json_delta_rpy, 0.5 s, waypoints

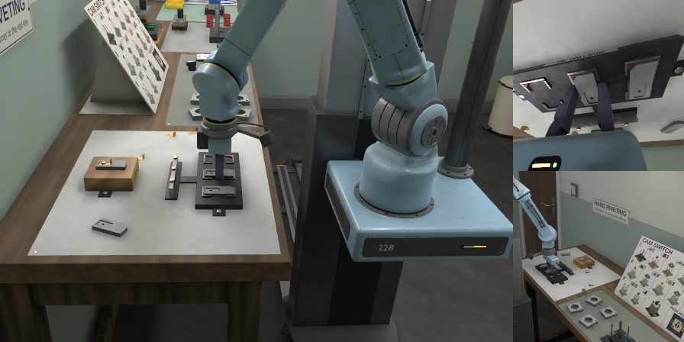R 71 -370 26, 0 0 -100, 100 -1 0, 32. Camera 950 -388 510, -87 9 -48, 8 100 5

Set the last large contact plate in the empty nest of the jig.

{"arm": {"position": {"x": 2.4, "y": 0.2, "z": 6.0}, "rotation": {"roll": 0.0, "pitch": -0.3, "yaw": -0.2}, "grip": 0.49}}
